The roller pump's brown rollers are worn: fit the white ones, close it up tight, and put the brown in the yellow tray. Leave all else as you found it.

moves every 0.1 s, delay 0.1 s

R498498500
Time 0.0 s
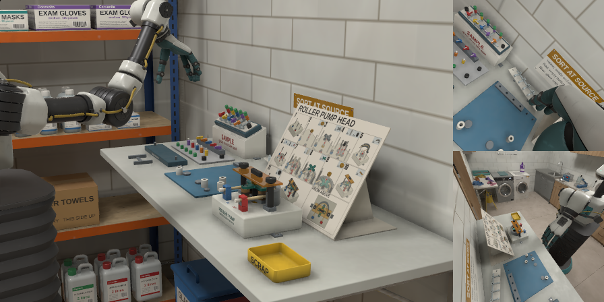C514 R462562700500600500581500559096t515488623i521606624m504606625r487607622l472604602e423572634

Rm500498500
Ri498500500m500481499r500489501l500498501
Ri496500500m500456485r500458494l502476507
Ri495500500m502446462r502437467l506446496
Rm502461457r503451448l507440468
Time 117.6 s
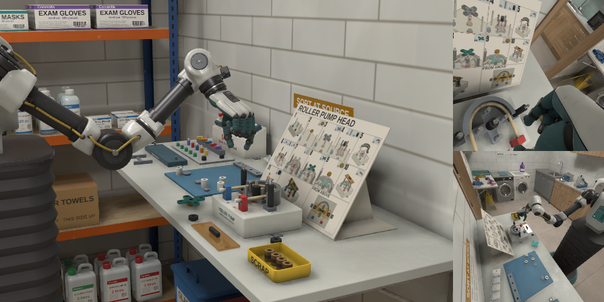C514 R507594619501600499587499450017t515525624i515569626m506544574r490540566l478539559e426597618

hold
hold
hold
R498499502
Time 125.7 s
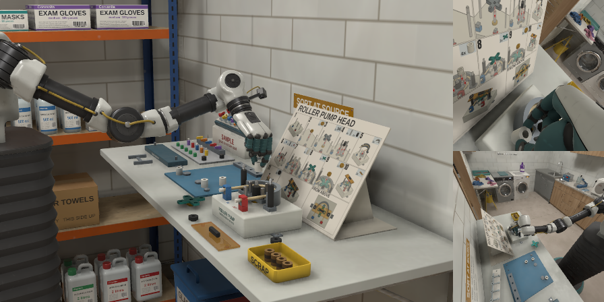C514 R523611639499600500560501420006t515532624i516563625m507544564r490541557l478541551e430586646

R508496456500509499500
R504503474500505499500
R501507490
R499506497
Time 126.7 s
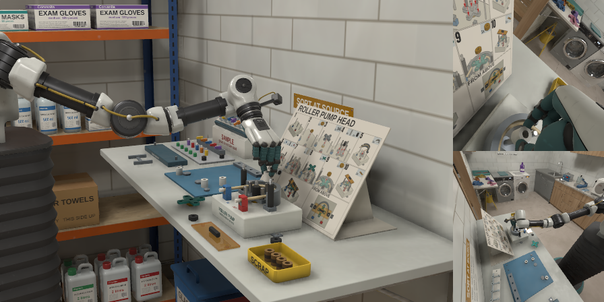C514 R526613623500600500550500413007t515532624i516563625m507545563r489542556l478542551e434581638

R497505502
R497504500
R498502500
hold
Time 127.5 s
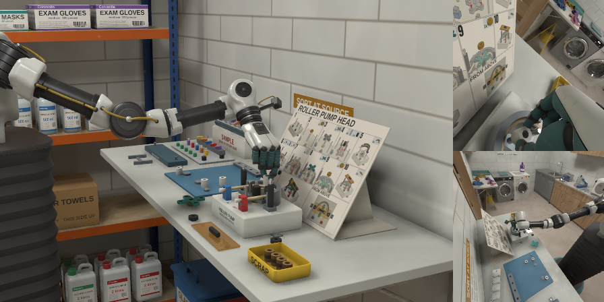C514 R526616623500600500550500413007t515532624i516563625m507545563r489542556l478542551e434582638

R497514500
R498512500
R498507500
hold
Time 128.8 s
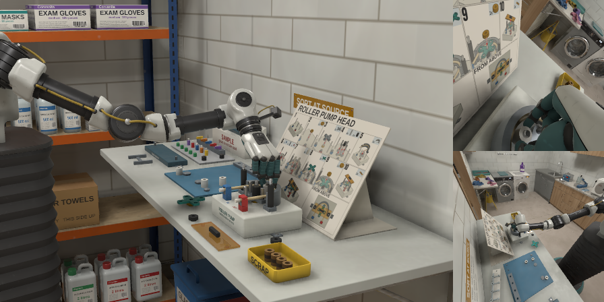C514 R526622623500600500550500413010t515530624i516565625m507545563r489542556l478542551e433584638

Rt500497500i500501500m500499505r500498503l500500503
Ri500502500m500498507r500498506l501498505
R498493501m500499507r500499504l501497504
R498485500m500500503r500500503l501498504
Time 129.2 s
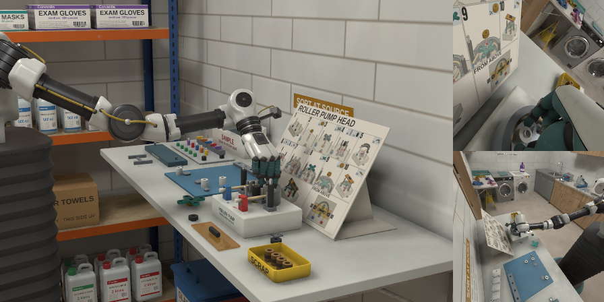C514 R526622623500600500550500413014t515526624i516567625m507543568r490540560l478541554e433584638

R497478502m499500502r500500502
R495478506500498500500m499500502
R491482516499492501500r500500502l500500502
R486487530499485502500m500501502r500500502
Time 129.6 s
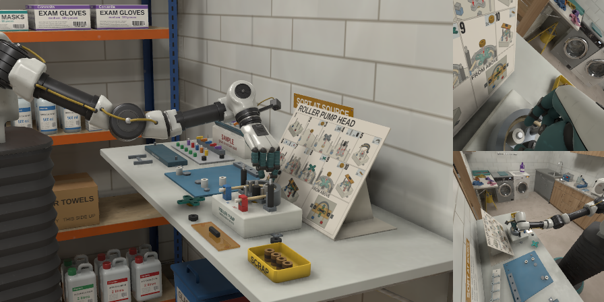C514 R526617624500600500550500413015t515526624i516568625m506543571r490540563l479539558e433583638

R481492542498478502500r500500502
R478496550497472503500
R477500551497468503500m500500501
R478502549497466503500
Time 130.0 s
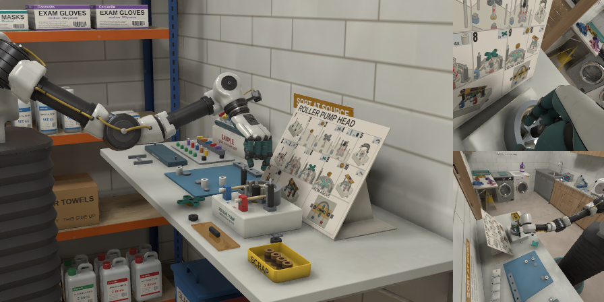C514 R519612640498600496574499432016t515526624i516569625m506544573r490540566l478539559e428591641

R479504546497466502500
R480505544496466501500
R480507544496465501500
R480508544496465501500
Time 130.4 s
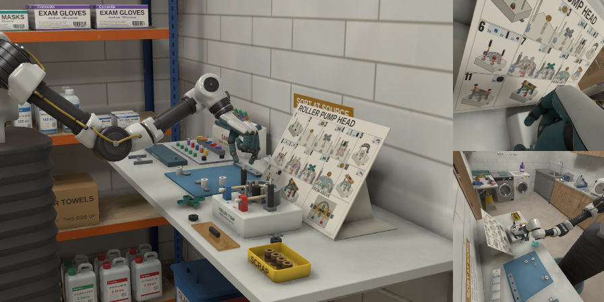C514 R511614660498599490597500476016t515526624i516569625m506543574r490540566l478539559e420600646

R479511545496466500500
R478513546496467499500
R478517546497469499500
R479519544498472499500
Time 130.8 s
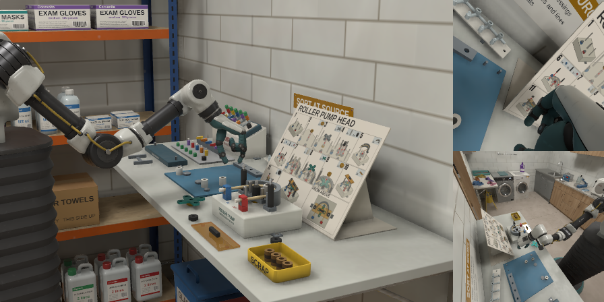C514 R503620678504598483597500525016t515526624i516569625m506543574r490540566l478539559e412606652

R482519535498479499500
R487516525499486499500
R493510514500493499500
R496504506500497500500
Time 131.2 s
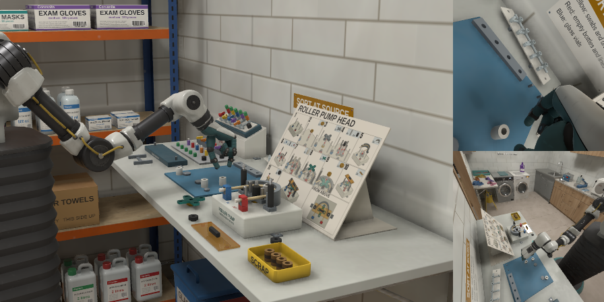C514 R497628694511598482584500554016t515526624i516569625m506543574r490540566l478539559e405609657

R498499501
hold
hold
R499506501500497500500t500497500i499502500
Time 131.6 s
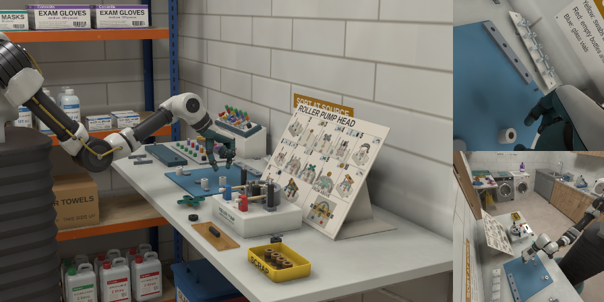C514 R496629695511598483583500556016t515526624i516569625m506543574r490540566l478539559e405609658

R499514501500494499500
R499519500500495500500
R499517500
R499510500
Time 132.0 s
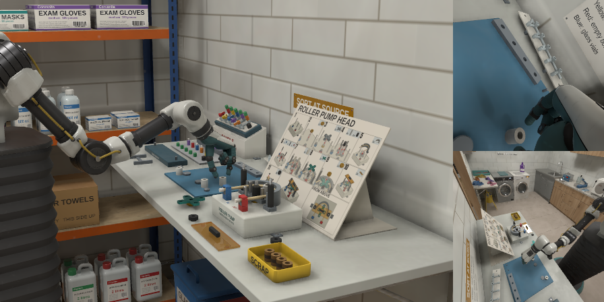C514 R497635695512598483579500561019t515523624i515570625m506543574r490540566l478539559e404611656

R498503500
hold
hold
Rt500504500i500496500
hold
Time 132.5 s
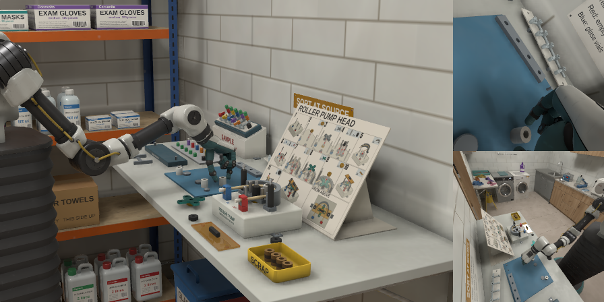C514 R496638695512598483579500561019t515523624i515570625m506543574r490540566l478539559e403611656

Ri500496500
Rt500503500i500495500
hold
Rt500503500i500495500
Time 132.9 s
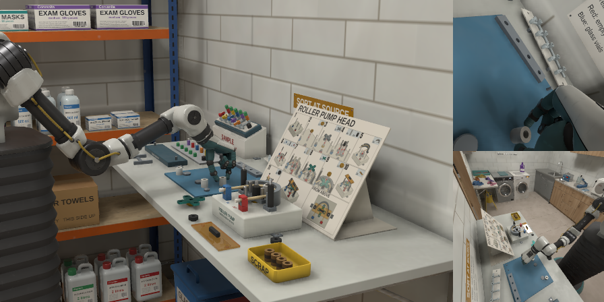C514 R497638695512598483579500561013t515527624i515566625m506543574r490540566l478539559e403611656

Ri501495500
Rt500500501i500499500
Rt500504499i500495498m500500499
Rt501510498i501491497m500500497r500501497l501500498
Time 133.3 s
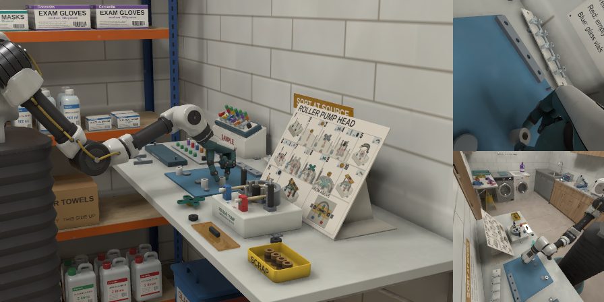C514 R497638695512598483579500561010t515528624i516562626m506543574r490540566l478539559e403611656

R499496500t501514496i502487496r500500497
R499487499m500500497r500500497l501501497
R501475496t502514496i502487496m500500497r500500497
R507463486500501499500t502514496m500500497l501500498
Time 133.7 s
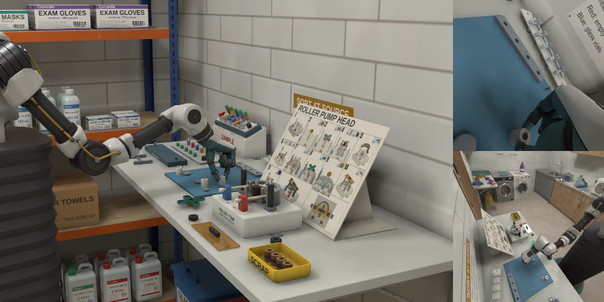C514 R497636695512598483579500561008t515530624i516560625m506544571r490540563l479539557e404611656

R514455474500503500500m500500497r500500497l500500498
R521455462500504500500m500500497l500500498
R525460453500504500500m500500497r500501497l500500498
R526468448500504500500
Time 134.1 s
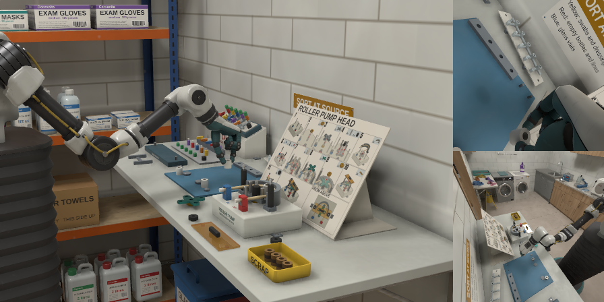C514 R502620685512598483581500558008t515530624i516560625m506544567r490540560l479540554e412606650

R526472444500504500500m500500497r500501498l500501498
R523477442500505500500
R521480439500505500500
R518485437500505500500m500501499r500501499l500501499
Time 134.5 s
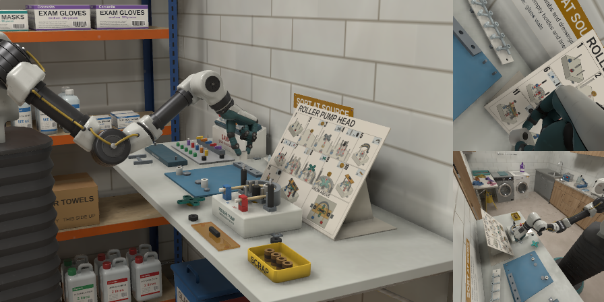C514 R513608662511598482585500553008t515530624i516560625m507544564r490541557l478541552e423599633

R515488435500505500500
R512493433500505500500
R509497435500504499500
R505505441500503499500
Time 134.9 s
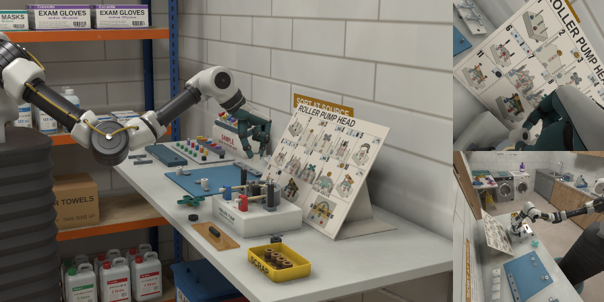C514 R520604634509598482588500547008t515530624i516560625m507545563r490542556l478542551e426591611

R503511451500503499500
R501516468500502500500
R500516486
R500512497
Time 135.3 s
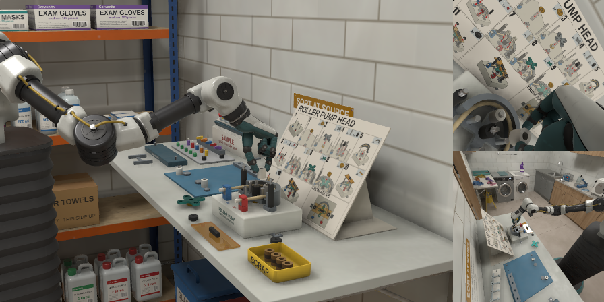C514 R522609614509598481590500544008t515530624i516560625m507545563r490542556l478542551e422585594

R499506500
hold
hold
hold
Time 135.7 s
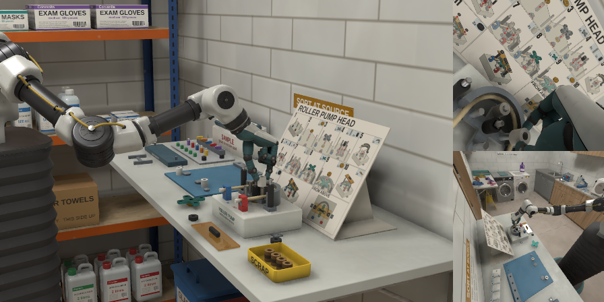C514 R522613613509598481590500544008t515530624i516560625m507545563r490542556l478542551e421586593

R500500501t503514496r500501499
R501503502
R500505503
R499505502
hold
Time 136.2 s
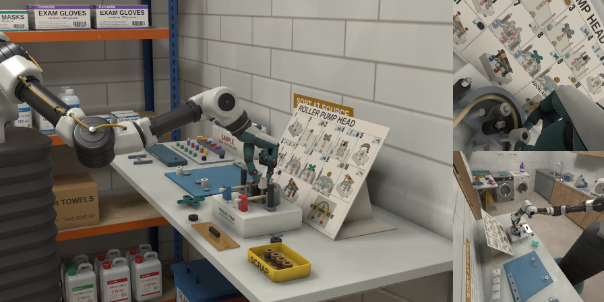C514 R523614613509598481590500544008t516530624i516560625m507545563r490543556l478542551e421586594

hold
hold
R499504500
R499511500
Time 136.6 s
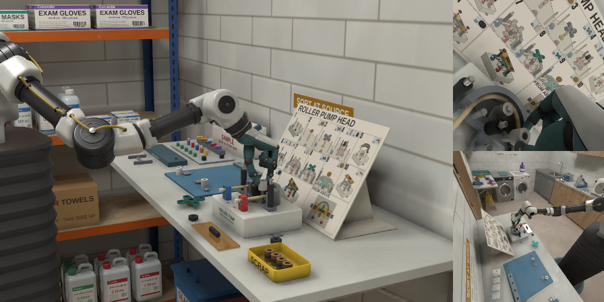C514 R523615613509598481590500544008t516530624i516560625m507545563r490543556l478542551e421587594

R498515501
R498513501
R498508501
hold
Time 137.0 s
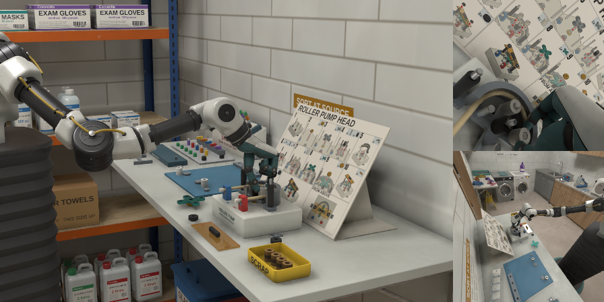C514 R523621613509598481590500544008t516530624i516560625m507545563r490543556l478542551e420589595

hold
Rt501511497i501491497
R499498500t500504499i500497499
Rt500499500i500501500
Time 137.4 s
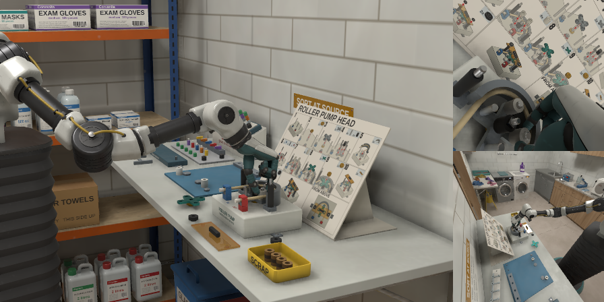C514 R523622613509598481590500544008t516530624i516560625m507545563r490543556l478542551e420589595

Rt501497500i500503500
Rt501495500i500504500
Rt500496500
Rt500499500i500504500m500499503r500498502l500499502
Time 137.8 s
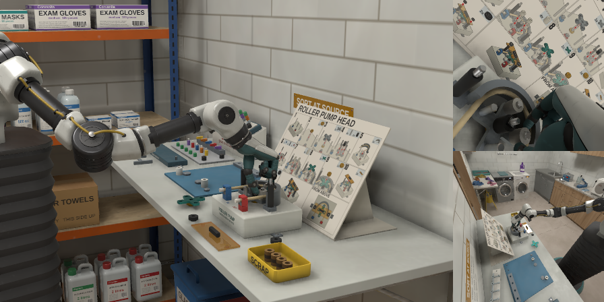C514 R523622613509598481590500544013t516527624i515564625m507545563r490543556l478542551e420589595

Rm500498504r500499503l501498503
R498496501t499500500m500499507r500499503l501498505
R498488501m500500506
R498478501m500500502r500500502l500500503
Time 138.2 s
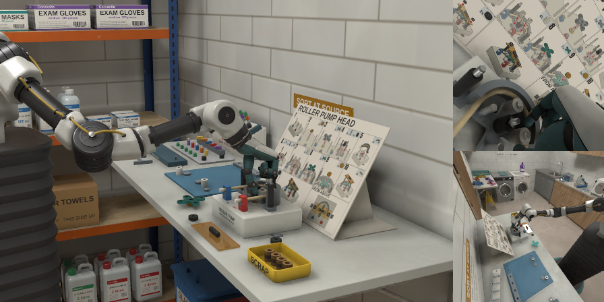C514 R523622613509598481590500544015t516525624i515568625m507543568r490542559l478540554e420589595

R496469506m500500502r500500502l500500503
R491465514501500500500m500500502r500497504l500500502
R482465531502500501500r500498504l500500502
R473470546503500502500m500500502l501500501
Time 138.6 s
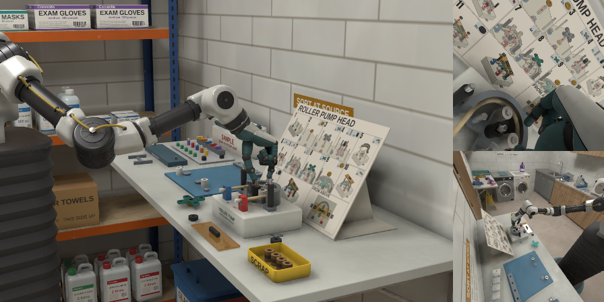C514 R521611616509598482590500544016t515525624i515568625m507543572r490540562l478539558e421586594

R468481557504500502500m500500502l501500501
R466490561504499503500r500501501
R466499563504499503500r500501501
R467505561505500503500r500501501
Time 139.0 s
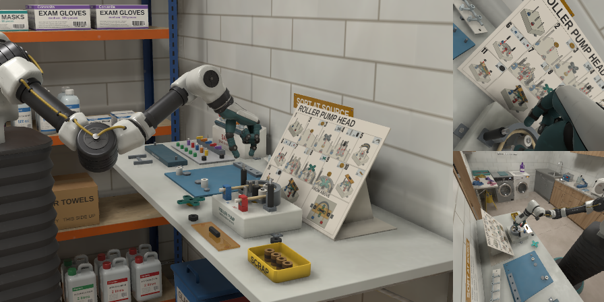C514 R510603638507599487590500544016t515525624i515568625m507543574r490540565l479539559e421592602

R466513561505500503500
R466517560505499503500
R467523558504499502500
R469528554504500502500
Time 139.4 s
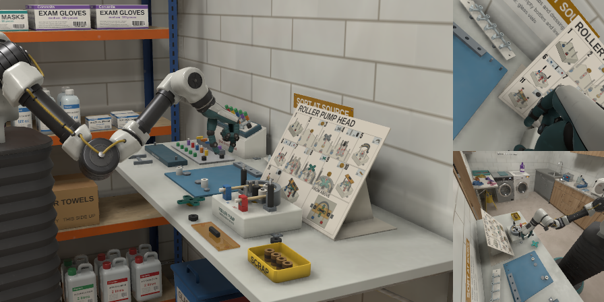C514 R496608664503600494590500544016t515525624i516568625m507543574r490540566l479539559e416605624

R472535549503500502500
R475537543503500502500
R482533531
R488524519
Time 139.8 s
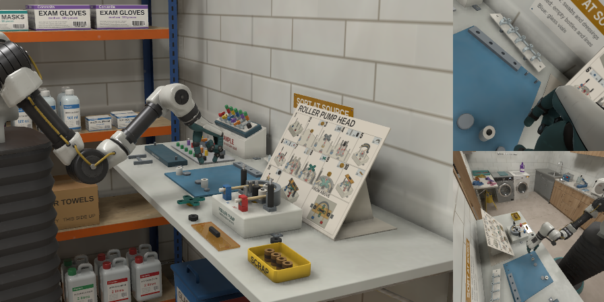C514 R485622685501600499590500545016t515525624i516568625m507543574r490540566l479539559e403615644

R494513508501499500500
hold
R499498500
hold
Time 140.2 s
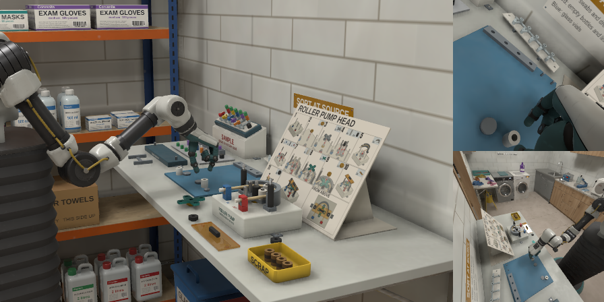C514 R483629690500600500589500545016t515525624i516568625m507543574r490540566l479539559e398617647

hold
hold
R499505501500493500500t500498500i499503500
R500513501500487500500
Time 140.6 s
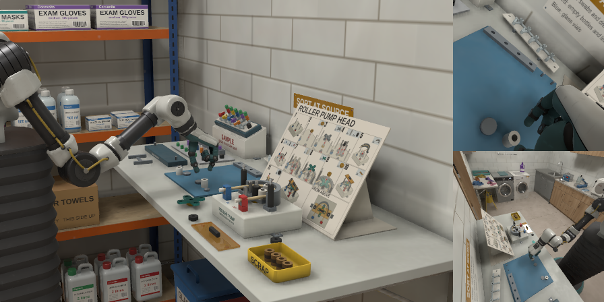C514 R482629690500600500589500545016t515525624i516568625m507543574r490540566l479539559e398617647

R500519500500490500500i500502500
R499519500500496500500
R498511501
R498503501
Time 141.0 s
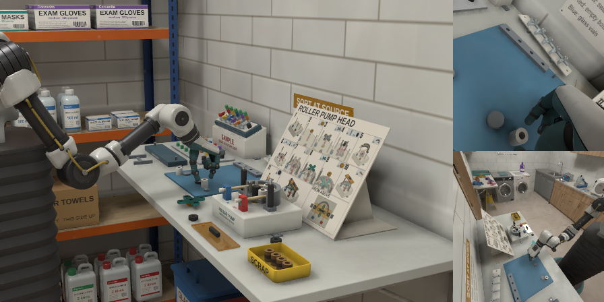C514 R483636690500600500583500556019t515523624i515571625m507543574r490540566l479539559e398618643

hold
hold
Rt500505500i500495500
hold
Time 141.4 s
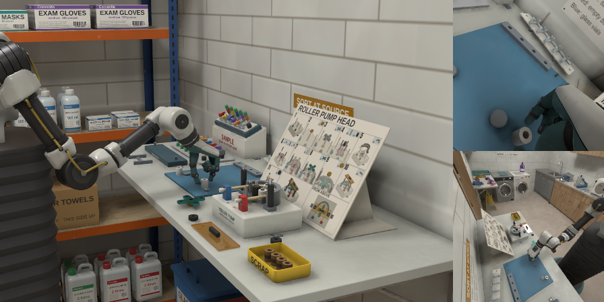C514 R483638690500600500583500556019t515523624i515571625m507543574r490540566l479539559e397618643

Ri500495500
Rt500503500i500495500
Rt500503500i500495500
Rt500503500i500495500
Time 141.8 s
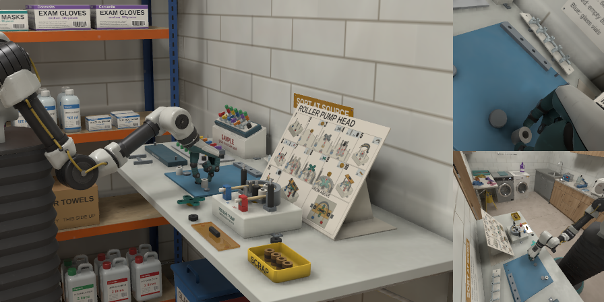C514 R483638690500600500583500556010t515529624i515564626m507543574r490540566l479539559e397618643

Rt500501500
Rt501504499i501494498
Rt501510497i502490496m500500497r500500497l500500498
Rt501514496i502487495
R499496500m500500497r500500497l501500497
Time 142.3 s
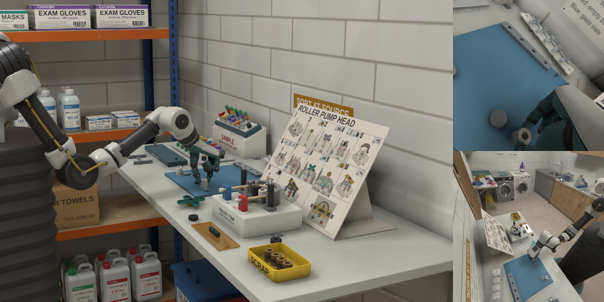C514 R483638690500600500583500556008t515530624i516561625m507543573r490540565l479539559e397618643

R499486498t501514496m500500497r500500497
R502474494m500500497l501500498
R509461482500501500500m500500497r499500497l500500498
R516453469500502500500
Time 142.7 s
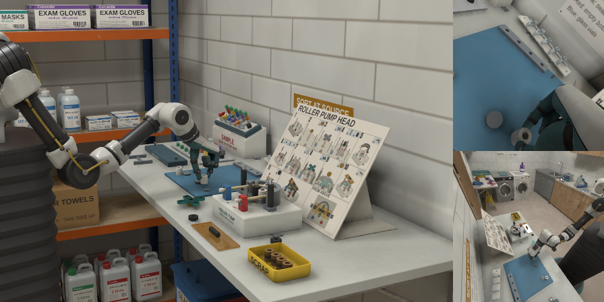C514 R483633689500600500583500556007t515530624i516560625m507543569r491540561l479539556e399617643

R521451458500503500500m500500497r500501497l500500498
R524453452500504500500
R526458449500504500500m500500497r500501498l500501498
R527461446500504500500
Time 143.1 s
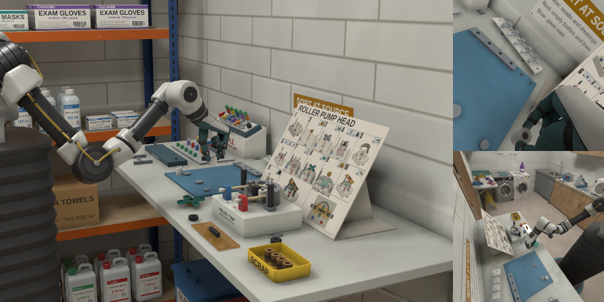C514 R492614673500600500585500553007t515530624i516560625m507544566r490541558l479540553e413609627

R528468445500504500500
R529473443500504500500m500501498r500501499l500501499
R530483441500504500500
R529494443500503500500
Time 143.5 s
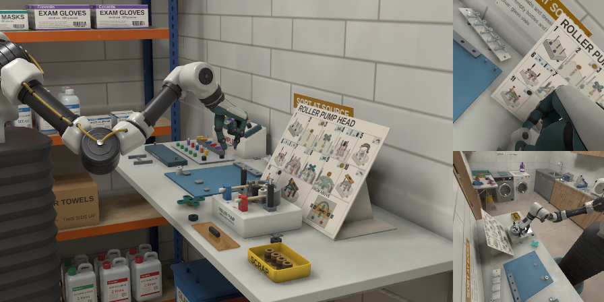C514 R504601649500600500588500548007t515530624i516561625m507544564r490541557l478541552e422593605

R525510452500503499500
R517524466500502499500
R509529481
R503525493
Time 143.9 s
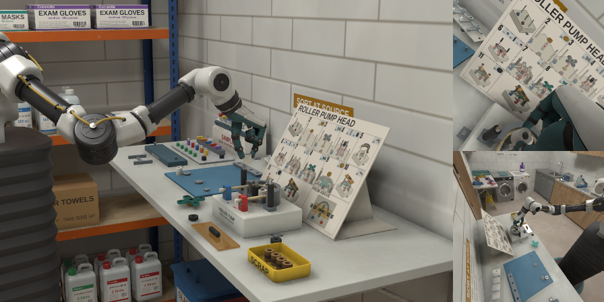C514 R514605629500600500590500544008t515530624i516561625m507545562r490542556l478541551e422584593

R499515500500501499500
R498507501
hold
hold
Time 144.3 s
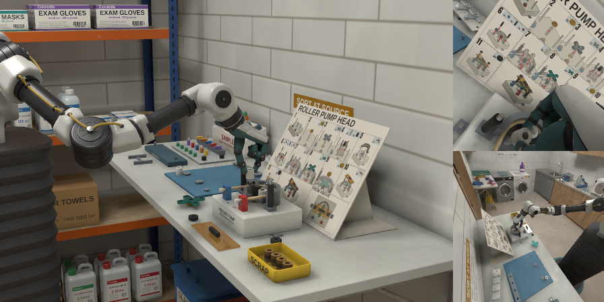C514 R515613627500600500590500543008t515530624i516561625m507545562r490542556l478541551e420586592

hold
R500501501
R500503501
R499504501
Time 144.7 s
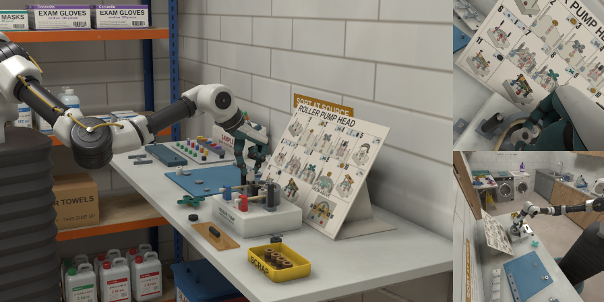C514 R515614627500600500590500543008t515530624i516561625m507545562r490542556l478541551e420586592

R499504501
hold
hold
R498498500
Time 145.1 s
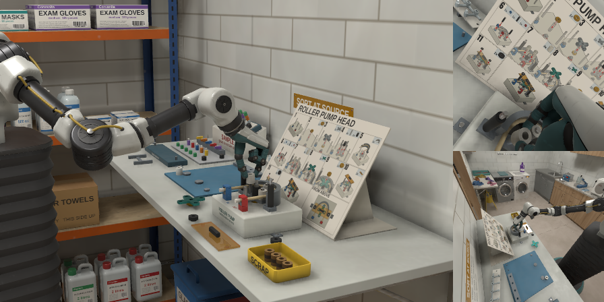C514 R516615627500600500590500543008t515530624i516561625m507545562r490542556l478541551e420587593

hold
hold
R499505501
R499511501
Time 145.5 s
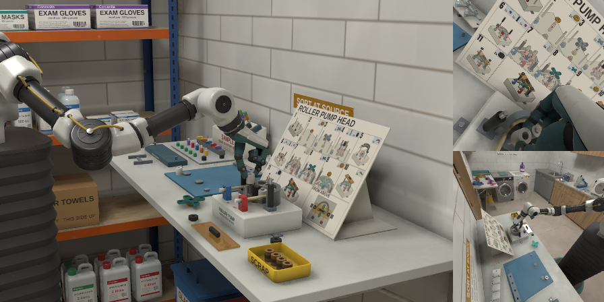C514 R516615627500600500590499543008t515530624i516561625m507545562r490542556l478541551e419587593

R498515501
R498513500
R499507500
hold
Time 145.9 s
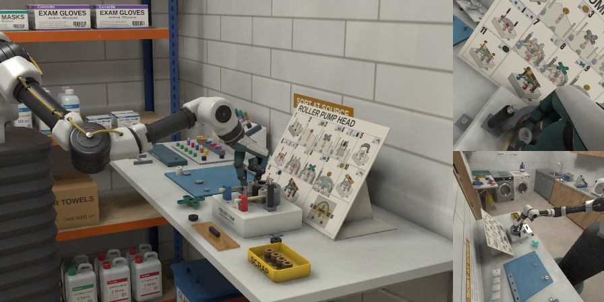C514 R515622627500600500590500543008t515530624i516561625m507545562r490542556l478541551e418590594

R499498501
hold
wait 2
Rt501507498i501494498
Rt500501500i500499500
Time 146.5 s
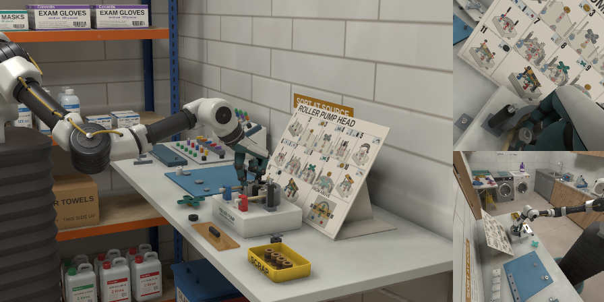C514 R516622627500600500590500543007t515530624i516561625m507545562r490542556l478541551e418590594

Rt500498500i500502500
Rt500496500i500504500
Rt500496500
Rt500498500i500503500m500500501
